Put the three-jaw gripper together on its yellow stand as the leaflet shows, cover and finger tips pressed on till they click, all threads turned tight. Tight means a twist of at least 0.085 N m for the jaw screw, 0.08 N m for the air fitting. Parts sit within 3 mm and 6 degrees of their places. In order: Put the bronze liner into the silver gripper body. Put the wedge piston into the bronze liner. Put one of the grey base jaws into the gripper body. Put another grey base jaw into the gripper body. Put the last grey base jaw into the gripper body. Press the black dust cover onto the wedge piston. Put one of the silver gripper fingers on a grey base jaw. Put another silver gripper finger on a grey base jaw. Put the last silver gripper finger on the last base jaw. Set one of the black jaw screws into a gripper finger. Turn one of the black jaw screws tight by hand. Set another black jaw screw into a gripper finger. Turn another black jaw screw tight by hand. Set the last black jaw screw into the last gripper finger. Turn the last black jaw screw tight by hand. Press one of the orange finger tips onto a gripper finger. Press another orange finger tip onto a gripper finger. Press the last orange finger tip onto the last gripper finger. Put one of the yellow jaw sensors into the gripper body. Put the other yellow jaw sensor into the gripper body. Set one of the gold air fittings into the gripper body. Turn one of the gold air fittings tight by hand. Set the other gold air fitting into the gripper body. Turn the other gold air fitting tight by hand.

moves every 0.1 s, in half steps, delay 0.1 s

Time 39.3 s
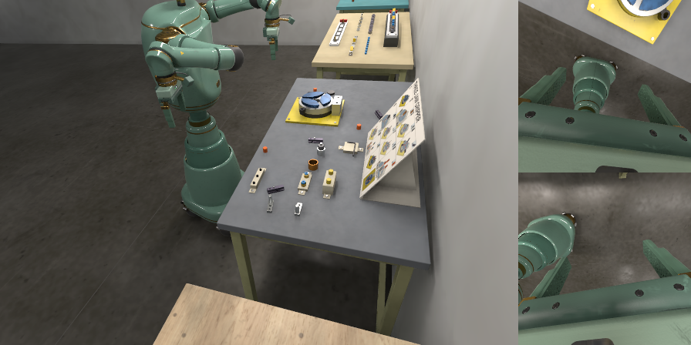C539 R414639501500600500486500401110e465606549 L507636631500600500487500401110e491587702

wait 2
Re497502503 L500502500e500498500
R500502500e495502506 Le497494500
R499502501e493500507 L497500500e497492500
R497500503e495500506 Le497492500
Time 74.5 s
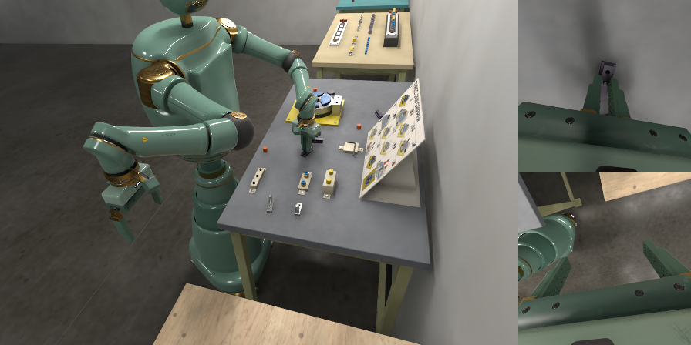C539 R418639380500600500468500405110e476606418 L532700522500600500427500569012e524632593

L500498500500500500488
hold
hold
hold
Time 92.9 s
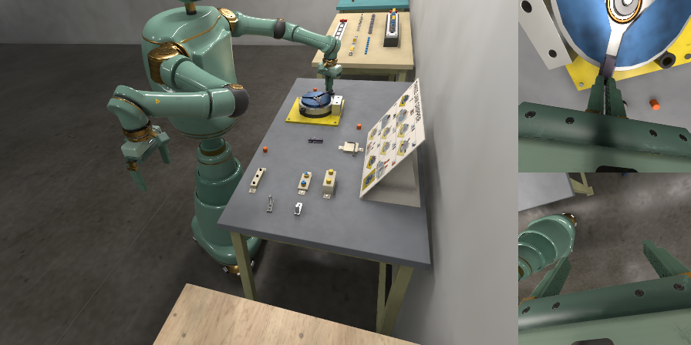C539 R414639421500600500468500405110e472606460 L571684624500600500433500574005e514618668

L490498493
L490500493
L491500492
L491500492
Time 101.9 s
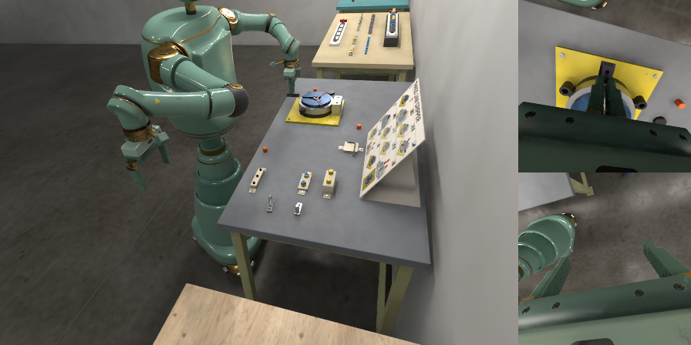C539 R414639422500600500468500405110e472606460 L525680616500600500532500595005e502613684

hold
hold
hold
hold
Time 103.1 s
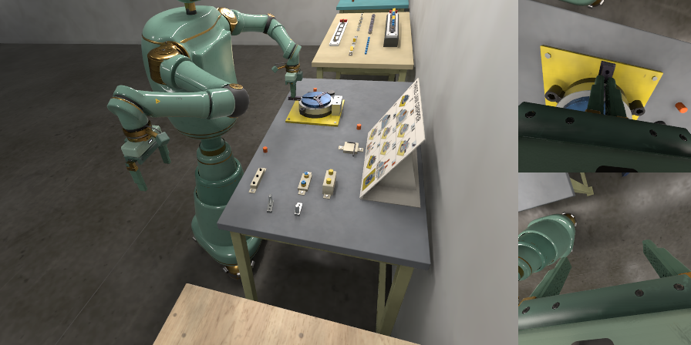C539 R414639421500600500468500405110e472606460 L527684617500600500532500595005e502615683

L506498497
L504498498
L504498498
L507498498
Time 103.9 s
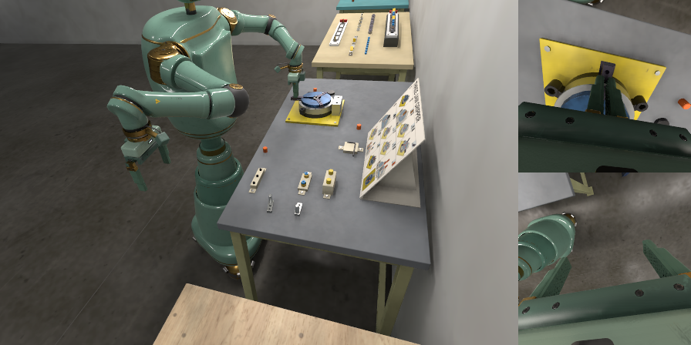C539 R414639421500600500468500405110e472606460 L530684616500600500532500595005e503615682

L510498495
L510498495
L508498497
L508498497
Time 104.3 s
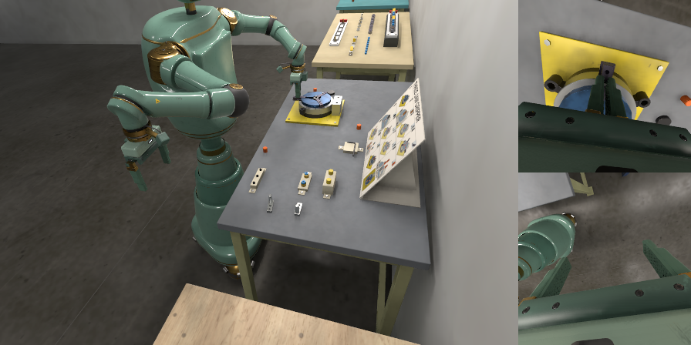C539 R414639421500600500468500405110e472606460 L533684615500600500532500595005e504616680

L511498497
L511498497
L511498497
L511498497
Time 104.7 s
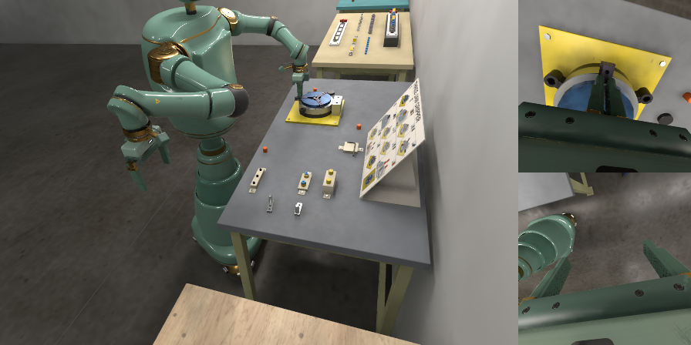C539 R414639421500600500468500405110e472606460 L535684614500600500532500595005e505616679

L508498497
L508498497
L511498497
L511498497
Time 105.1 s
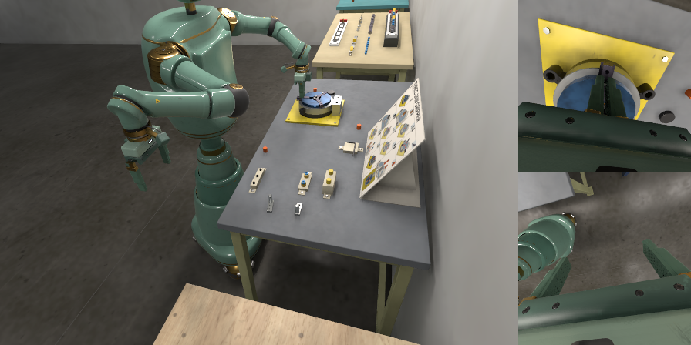C539 R414639421500600500468500405110e472606460 L537684614500600500532500595005e506617678

L510498495
L508498497
L508498497
L510498495
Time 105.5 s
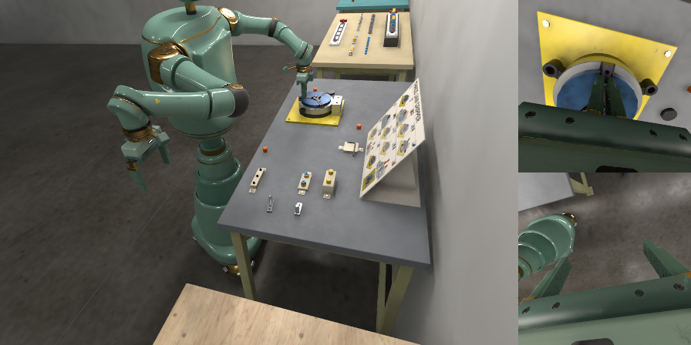C539 R414639421500600500468500405110e472606460 L539684613500600500532500595005e507617677

L508498497
L507498498
L504498498
hold
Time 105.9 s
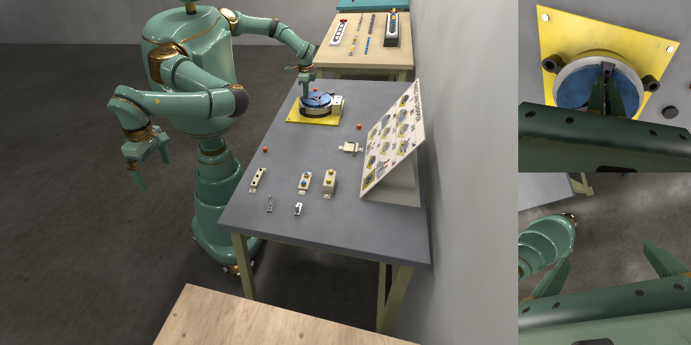C539 R414639421500600500468500405110e472606460 L541684612500600500532500595005e508618676

hold
L500498500501500499511
L500500500
L500500500500500500500
hold
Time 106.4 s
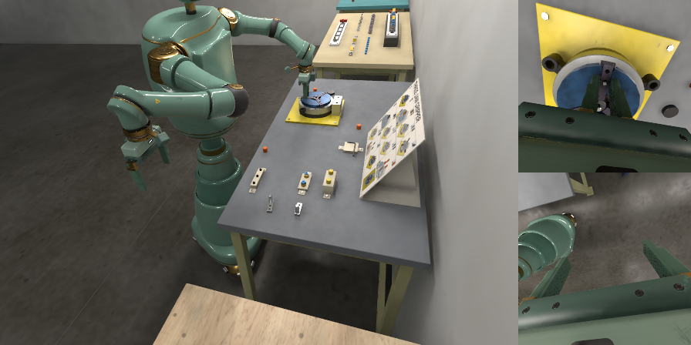C539 R414639421500600500468500405110e472606460 L542684612501600501532499595016e508618675

hold
hold
L499472501
L506446508500498500540
L545450549500490500540
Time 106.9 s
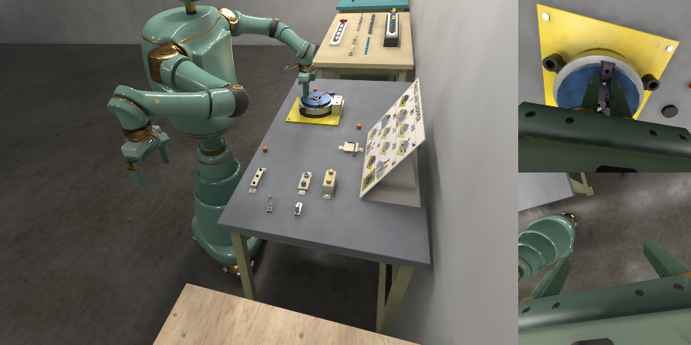C539 R414639421499600500468500405110e472606460 L541682612501600501532499595016e508617676

L585468591500482500537
L595486604500480500500
L592498598500482500500
L586512593500484500500
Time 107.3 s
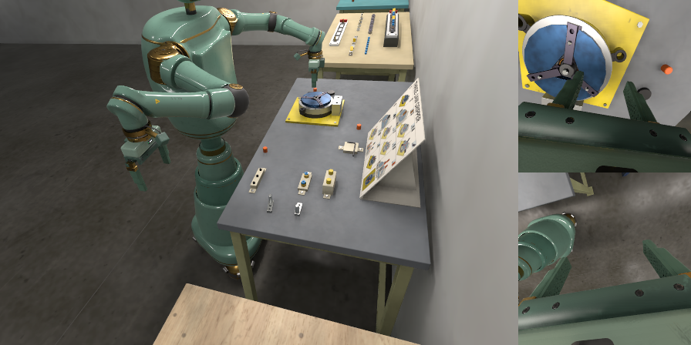C539 R414639422500600500468500405110e472606460 L558674631500600500519500598062e506611680

L582526589501486499500
L571542579501488499500
L558554564501490499500
L540556545501492499500
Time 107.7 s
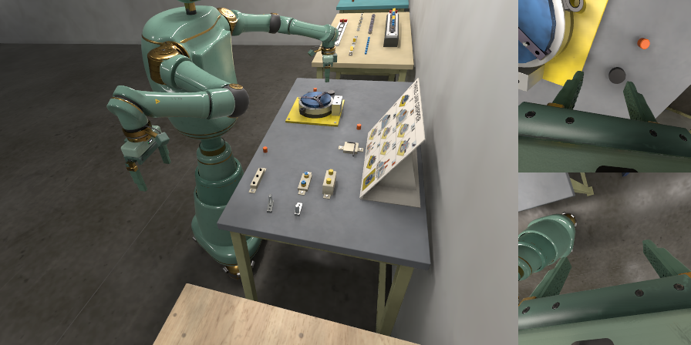C539 R414639421500600500468500405110e472606460 L575681649499600500509501600062e509615675

L524550527503496497500
L510530512503498497500
hold
hold
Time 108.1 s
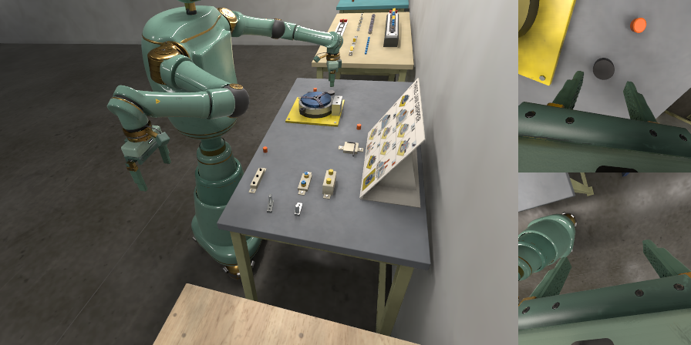C539 R414639421500600500468500405110e472606460 L580689655500600500506500600062e511618672

hold
hold
hold
L500536497
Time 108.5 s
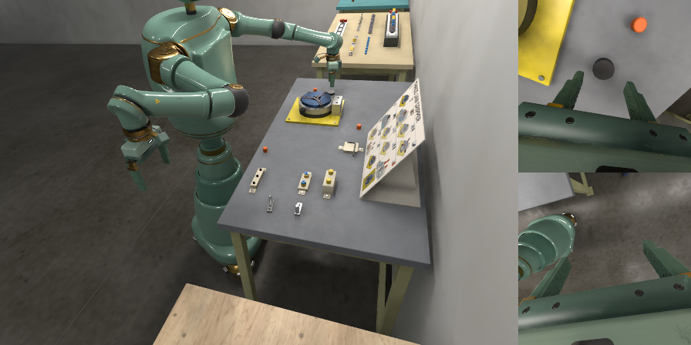C539 R414639421500600500468500405110e472606460 L580689655500600501506499600062e511618672

L500570497
L500560497497500500500
L499534499499500499500
L497516500
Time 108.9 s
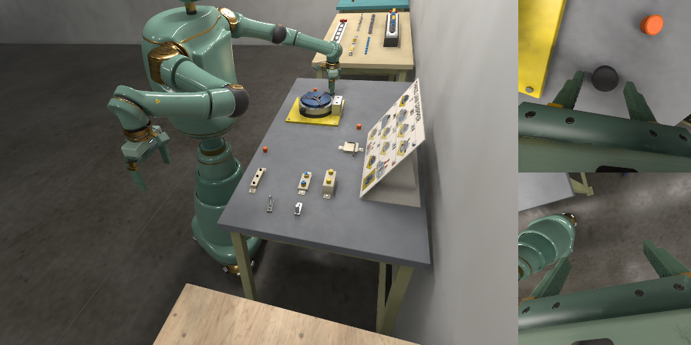C539 R414639421499600500468500405110e472606460 L580700654500600499506501600062e512623668

L499508501
hold
hold
L500500500500500500460
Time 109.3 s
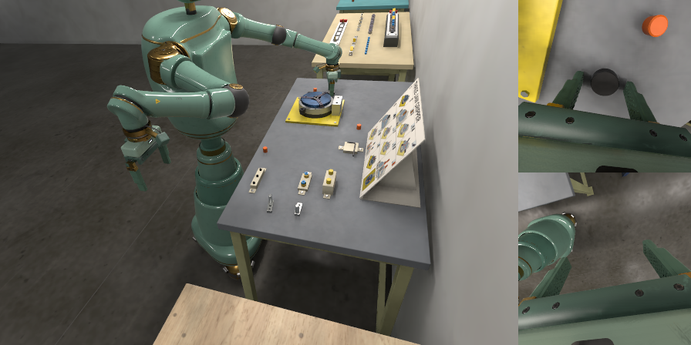C539 R414639421500600500468500405110e472606460 L580702654500600500506500600062e512624667

L500500500500500500460
L500498500500500500460
L500498500500500500490
L500500500500500500490
L499500499500500500490
hold
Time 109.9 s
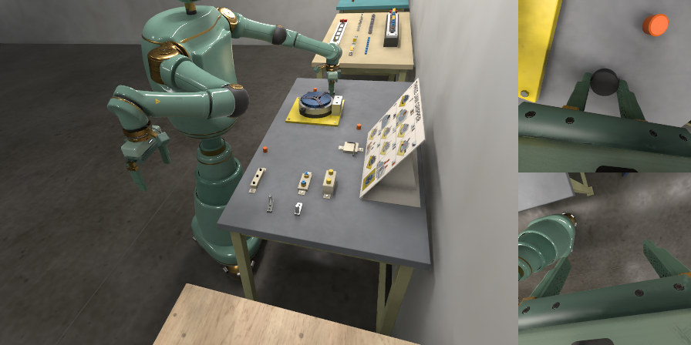C539 R414639421500600500468500405110e472606460 L580702654500600500506500600040e512624666

L499498501
hold
hold
hold
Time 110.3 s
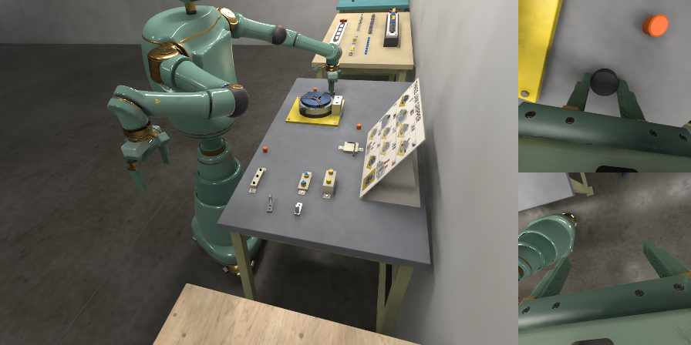C539 R414639421500600500468500405110e472606460 L580702654500600500506500600040e512624667

L500464500
L495426493
L474408466e488454543
L450406433e485454543
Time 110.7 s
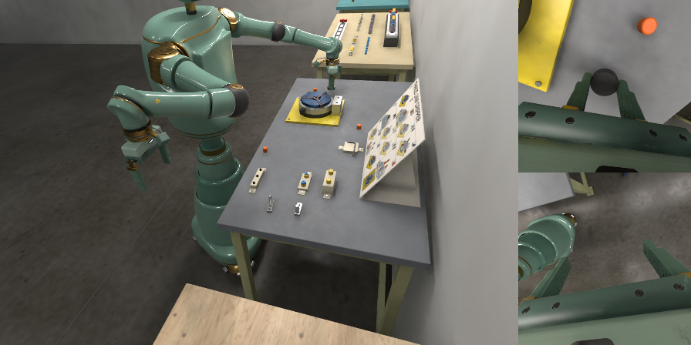C539 R414639421499600500468500405110e472606460 L579692652501600500506500600040e511621670

L434418412e487464532
L429436405
L428454401
L426468397
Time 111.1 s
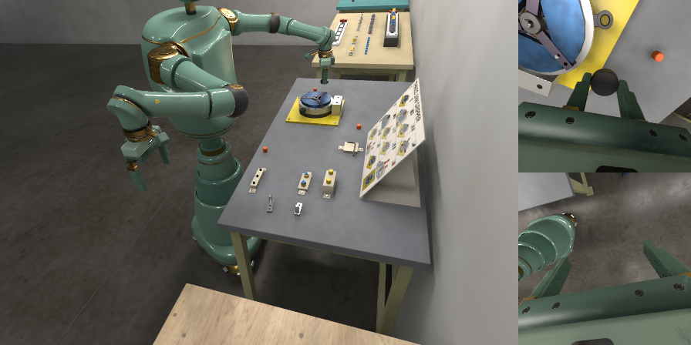C539 R414639421499600500468500405110e472606460 L563675630501600500506500600040e508612677

L428488401
L435506411
L450522433
L467530456
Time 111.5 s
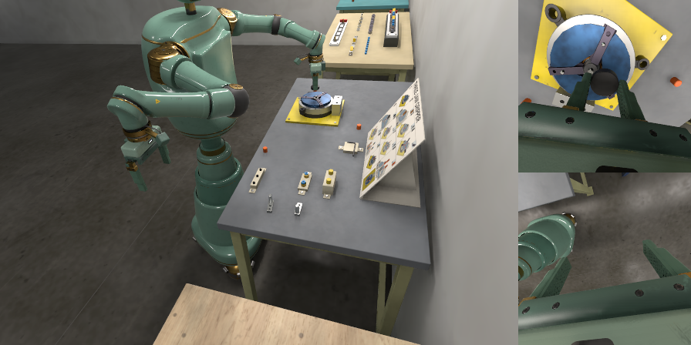C539 R414639421499600500468500405110e472606460 L550675611501600501506499600040e512615672

L482520478
L493506493
hold
hold
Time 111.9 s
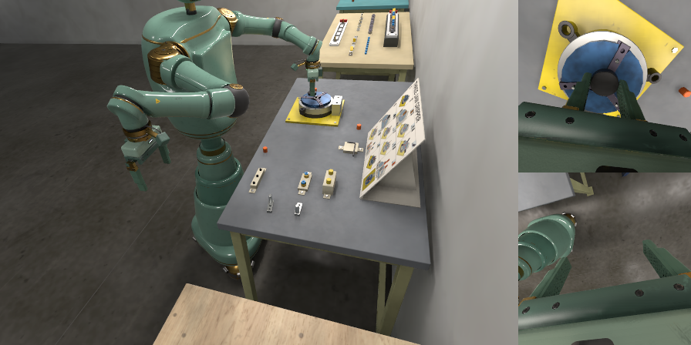C539 R414639421500600500468500405110e472606460 L548678609500600500506500600040e512617671

hold
L504500501
L508502500
L510502498
L511502500
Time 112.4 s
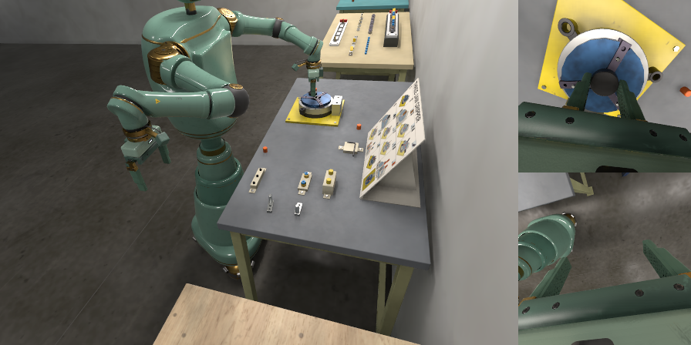C539 R414639421500600500468500405110e472606460 L550679608500600500506500600040e513617670

L510502501499500499500
L510504501
L510504501
L511502500
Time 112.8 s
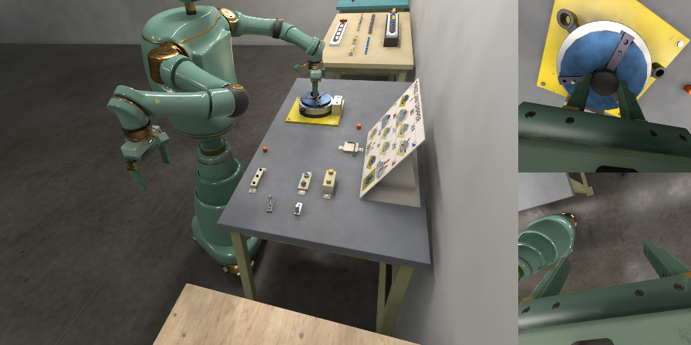C539 R414639421500600500468500405110e472606460 L552680609500600500506500600040e513618669

L508502500
L503504500
L497504500
L497504500
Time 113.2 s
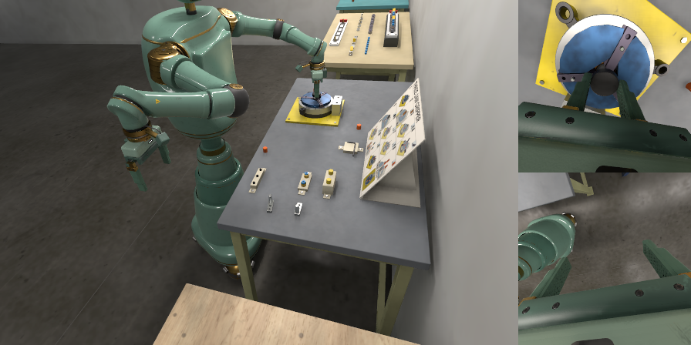C539 R414639421500600500468500405110e472606460 L553681608500600500506500600040e513618669

L500504500
L500504500
L500506500
L499508501
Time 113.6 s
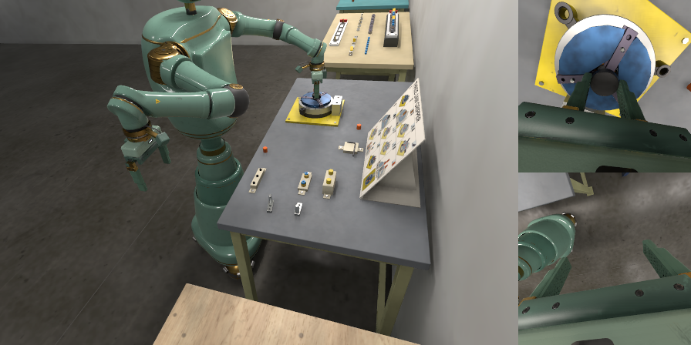C539 R414639421500600500468500405110e472606460 L553681608501600500506500600040e513618668

L499510501
hold
hold
hold
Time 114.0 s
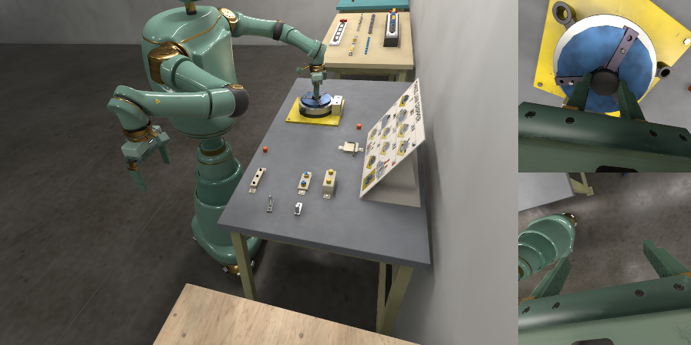C539 R414639421500600500468500405110e472606460 L553683608500600500506500600040e513619668

L500504500
L500508500
L500512500
L500514500
